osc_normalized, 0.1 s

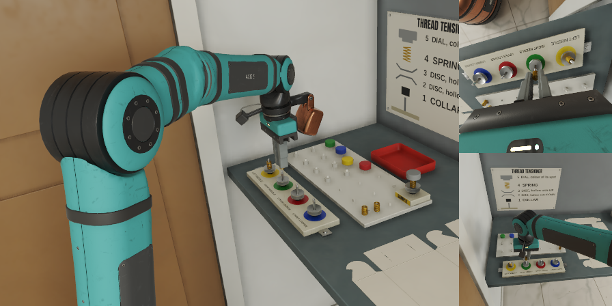R 544 475 83, 0 0 -100, -1 100 0, 12. Camera 163 -444 600, 24 87 -43, 94 -32 -14

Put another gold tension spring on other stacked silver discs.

[0.000, -0.002, -0.010, 0.000, 0.000, 0.000, 0.84]
